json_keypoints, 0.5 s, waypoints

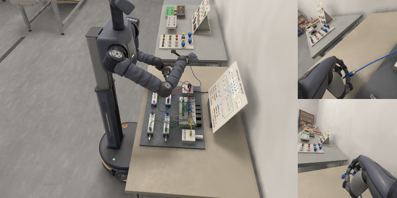R 485 221 216, -5 53 -85, 62 69 39, 0, tips 18 37 106, 19 55 108, 7 46 63, -10 43 56, -22 42 51. L 328 225 39, 14 -13 -98, -27 -96 9, 2, tips 18 -34 106, 19 -57 108, 7 -45 63, -10 -42 57, -22 -41 51. Base. Camera 508 -1379 1250, -16 73 -66, 98 17 -4
{"right": {"points": [491.2, 157.9, 317.7, 479.3, 214.1, 211.9, 491.6, 227.8, 219.6], "thumb": [17.8, 36.5, 105.8], "index": [18.7, 55.0, 107.8], "middle": [6.5, 45.5, 63.3], "ring": [-10.0, 43.2, 55.7], "little": [-21.8, 41.7, 50.7]}, "left": {"points": [310.6, 240.8, 156.5, 324.9, 214.4, 39.8, 330.9, 235.6, 37.9], "thumb": [18.2, -33.8, 106.3], "index": [19.4, -56.8, 108.0], "middle": [6.6, -44.8, 62.6], "ring": [-9.8, -42.1, 56.6], "little": [-21.9, -41.5, 51.1]}, "base": [0.0, 0.0, 0.000]}

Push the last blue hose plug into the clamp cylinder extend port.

{"right": {"points": [493.7, 89.5, 320.8, 485.9, 132.1, 208.5, 499.6, 145.6, 214.4], "thumb": [18.7, 42.3, 103.1], "index": [19.7, 48.1, 103.8], "middle": [6.5, 44.7, 63.6], "ring": [-10.2, 43.5, 55.5], "little": [-21.4, 41.7, 50.7]}, "left": {"points": [340.9, 272.9, 203.6, 358.4, 224.6, 94.7, 367.6, 242.4, 90.2], "thumb": [18.9, -41.7, 102.8], "index": [20.4, -48.3, 103.4], "middle": [6.6, -44.9, 62.5], "ring": [-9.9, -42.3, 56.4], "little": [-21.5, -41.6, 50.9]}, "base": [0.0, 0.1, 0.000]}
